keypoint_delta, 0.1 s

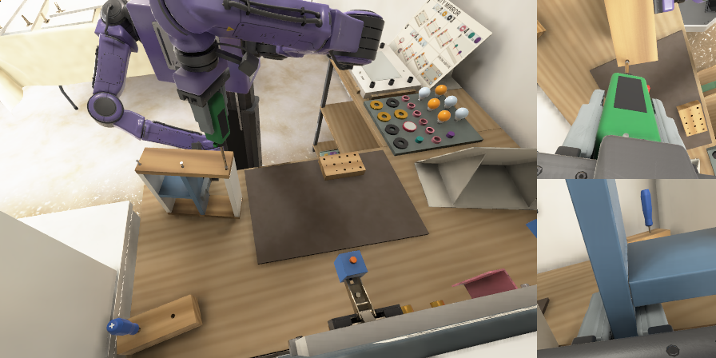R -235 698 412, -8 0 -100, -100 0 8, 20. L -119 365 399, 0 100 -2, 42 2 91, 46. Base. Camera 799, -1 83 56, 100 2 0

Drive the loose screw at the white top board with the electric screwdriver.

R499500500482500502523500498 L499511497498498493506500512 B500500500
